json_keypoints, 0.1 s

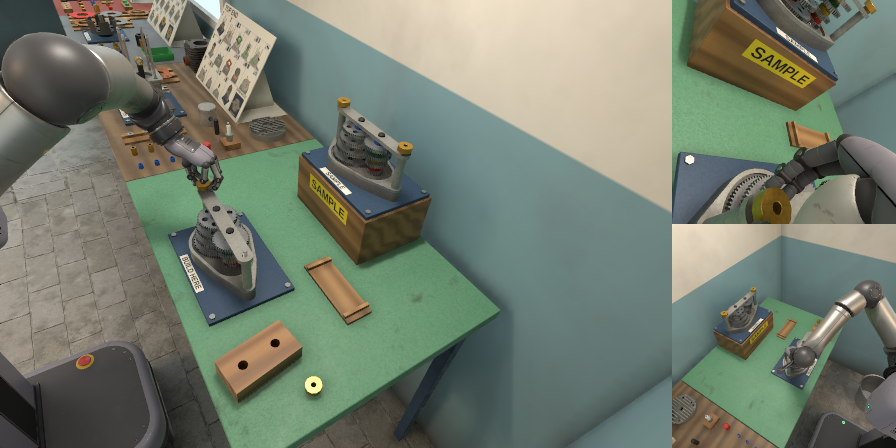R 461 -15 141, 0 0 -100, 72 -69 0, 22, tips 12 21 104, 20 55 105, 5 57 105, -8 35 48. Base. Camera 301 -685 636, 46 59 -67, 84 -54 10
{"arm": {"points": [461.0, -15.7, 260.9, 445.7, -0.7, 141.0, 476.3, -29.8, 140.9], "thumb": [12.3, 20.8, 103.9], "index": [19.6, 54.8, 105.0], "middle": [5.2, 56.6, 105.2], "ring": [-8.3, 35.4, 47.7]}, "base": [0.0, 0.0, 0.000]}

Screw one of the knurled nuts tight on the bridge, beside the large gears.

{"arm": {"points": [460.0, -15.8, 260.4, 457.0, -2.1, 140.5, 463.3, -28.7, 140.4], "thumb": [14.6, 39.5, 98.2], "index": [18.3, 45.3, 102.2], "middle": [4.6, 46.9, 101.4], "ring": [-9.1, 36.2, 46.8]}, "base": [0.2, -0.1, 0.000]}
